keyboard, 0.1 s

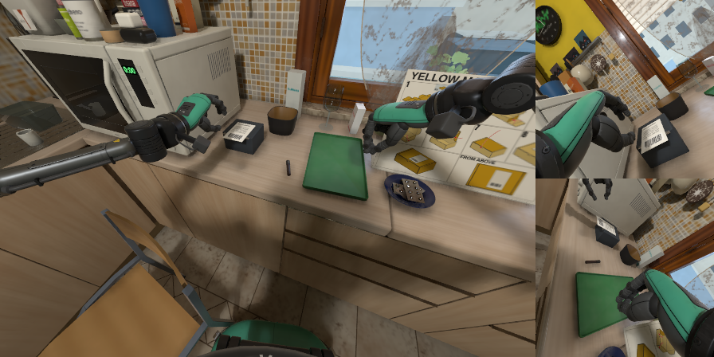R 246 257 349, 3 98 19, -56 -14 81, 0, tips 16 42 124, 24 51 125, 6 50 125, -10 41 60, -22 40 54. L -144 251 486, 26 68 68, -24 73 -64, 30, tips 15 -24 125, 24 -69 126, 7 -69 125, -10 -40 66, -22 -39 59. Base. Head 6 40. Camera 420, -1 72 70, 100 1 0

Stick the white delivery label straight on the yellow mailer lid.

L> f15 s1 i3 l1
